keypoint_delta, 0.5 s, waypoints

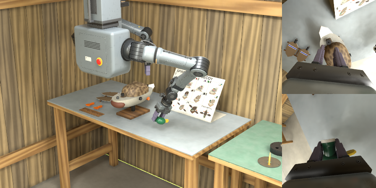R 89 1071 2525, -42 89 17, 81 28 51, 41. L 35 878 2907, 0 100 0, 20 0 -98, 31. Base. Camera 1941, 0 34 94, 100 1 0

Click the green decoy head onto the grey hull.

R462471518489477555479494496 L500500500 B500500500
